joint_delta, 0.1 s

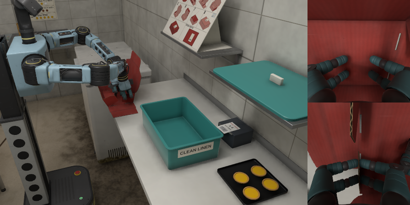R joints 87 24 -102 89 80 -74 -22, 509 -64 878, 13 -1 -99, 1 100 0, 0, tips 19 -6 109, 19 7 108, -19 8 106, -19 -5 106. L joints 93 24 -114 90 -87 67 154, 477 80 849, 0 0 -100, 1 100 0, 41, tips 19 29 113, 19 -29 113, -19 -29 113, -19 29 113. Torso joints 697. Base. Camera 209 -1389 1602, 29 83 -48, 94 -34 -1

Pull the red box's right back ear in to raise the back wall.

R496516481552440529555500t500504497i500495495m500496499r500503499 L495499497497496494500504t500503501i500497501m500498500r500502501 B500500500
